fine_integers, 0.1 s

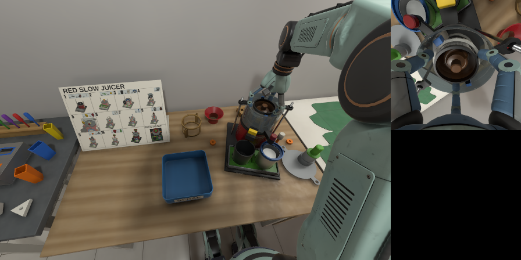R 477 -143 228, 1 0 -100, 98 21 1, 94, tips 0 -56 146, 47 27 147, -47 27 147. Base. Head -8 51. Camera 56 200 644, 62 -9 -78, -14 -99 0
47741,-14332,22760,19743,24392,66,9399,0,-5580,14645,4738,2723,14660,-4715,2744,14682,0,0,0,-1388,8901

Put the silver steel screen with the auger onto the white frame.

47738,-14333,23860,19761,24393,39,9738,0,-5600,14644,4938,2923,14660,-4919,2825,14663,-19,-15,0,-1361,8901
